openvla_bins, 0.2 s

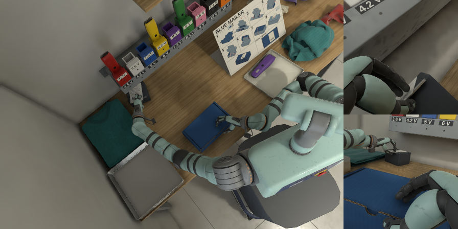R 252 72 1207, -47 58 67, -67 -72 15, 35, tips 14 21 103, 18 66 105, 4 72 104. L -177 -88 1359, 2 -41 91, 25 89 39, 13, tips 13 -27 104, 18 -52 105, 4 -55 105. Base. Camera 1268, -19 -34 -92

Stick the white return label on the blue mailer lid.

128 128 128 128 128 128 110 128 128 128 128 128 128 128 128 128 127 126 124 128 128 128 47 128 130 129 128 127 128 128 128 128 128 128 128
